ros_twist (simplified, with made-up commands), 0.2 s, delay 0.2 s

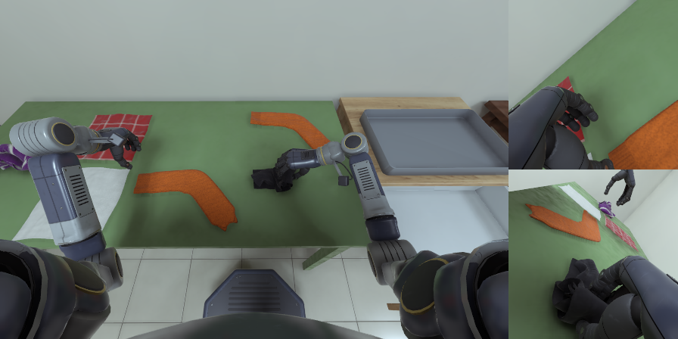R 469 -110 825, 2 35 -94, 6 94 35, 28, tips 15 23 125, 21 65 127, 4 66 126, -13 65 122, -28 68 109. L 474 374 933, 0 0 -100, -100 0 0, 53, tips 15 -13 125, 21 -81 126, 4 -81 125, -13 -81 122, -27 -83 109. Base. Head 0 56. Camera 104 1 1411, 56 0 -83, 0 -100 0

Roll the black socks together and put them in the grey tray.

right_twist: {linear: {x: 0.000, y: 0.007, z: -0.002}, angular: {x: 0.00, y: 0.00, z: 0.00}}
right_gripper: {position: 0.007}
right_thumb: {thumb_x: 0.000, thumb_y: -0.006, thumb_z: -0.003}
right_index: {index_x: 0.001, index_y: 0.006, index_z: 0.000}
right_middle: {middle_x: 0.000, middle_y: -0.016, middle_z: -0.003}
right_ring: {ring_x: 0.000, ring_y: -0.016, ring_z: -0.004}
right_little: {little_x: 0.000, little_y: -0.016, little_z: 0.000}
left_twist: {linear: {x: 0.000, y: 0.000, z: 0.000}, angular: {x: 0.00, y: 0.00, z: 0.00}}
left_gripper: {position: 0.053}
left_thumb: {thumb_x: 0.000, thumb_y: 0.000, thumb_z: 0.000}
left_index: {index_x: 0.000, index_y: 0.000, index_z: 0.000}
left_middle: {middle_x: 0.000, middle_y: 0.000, middle_z: 0.000}
left_ring: {ring_x: 0.000, ring_y: 0.000, ring_z: 0.000}
left_little: {little_x: 0.000, little_y: 0.000, little_z: 0.000}
cmd_vel: {linear: {x: 0.000, y: 0.000}, angular: {z: 0.00}}
head: {pan: 0.00, tilt: 0.00}
